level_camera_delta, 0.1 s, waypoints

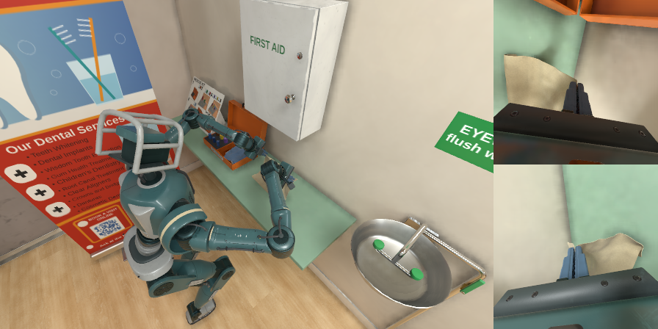R 183 801 734, 55 74 39, -51 66 -55, 2. L 66 790 915, 54 74 39, 60 -67 44, 2. Base. Camera 935, -3 69 73, 100 4 0

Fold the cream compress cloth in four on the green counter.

R476470481497500505498 L472465480496500505498 B500500500
